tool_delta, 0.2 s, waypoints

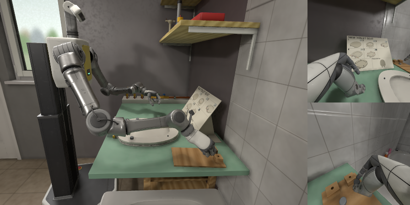R 275 435 634, 46 82 33, 57 0 -82, 8, tips 16 32 134, 17 66 136, 7 47 71, -11 45 63. L 24 380 1196, 27 71 -65, -96 27 -10, 21, tips 14 -26 134, 16 -77 135, 7 -47 80, -11 -43 71. Base. Camera 1281, 1 30 95, 100 -2 0

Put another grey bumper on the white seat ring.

R515454493505499493492t501506499i501494498m500500500r500500500 L500500500500500500500t500501500i500500500m500500500r500500499 B500500500
